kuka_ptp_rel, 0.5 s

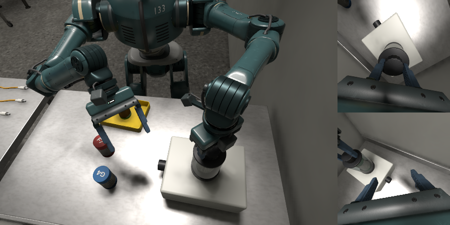R joints 77 21 -55 98 -123 90 33, 556 -23 283, 54 31 -78, 51 -86 0, 91. L joints 102 26 -90 61 -82 99 -113, 581 188 251, 0 -1 -100, -52 85 -1, 48. Torso joints 329. Base. Camera 788 102 711, -58 -4 -81, 1 100 -6

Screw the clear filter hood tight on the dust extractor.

R: PTP_REL {A1 -0.01, A2 0.05, A3 0.03, A4 0.07, A5 0.02, A6 0.01, A7 0.01}
L: PTP_REL {A1 -0.60, A2 0.23, A3 1.20, A4 0.31, A5 -0.20, A6 0.11, A7 -18.72}
L: GRIP(38.5)
